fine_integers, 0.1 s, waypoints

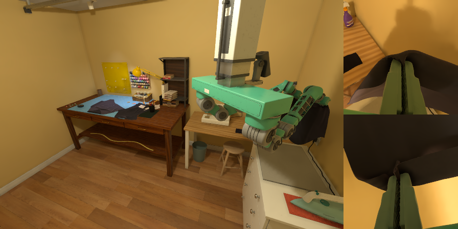R 813 -128 506, 84 0 -54, 0 100 0, 3. L 813 49 506, 84 0 -54, 0 -100 0, 3. Base. Camera -645 -675 958, 34 84 -42, 92 -38 -3
81283,-12758,50551,4,21377,-37,304,81343,4888,50569,27561,-32,15072,292,0,0,0

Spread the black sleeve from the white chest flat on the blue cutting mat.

81326,-12780,50452,-3,21433,-46,407,81326,4844,50461,27564,-38,14983,417,8,25,-1
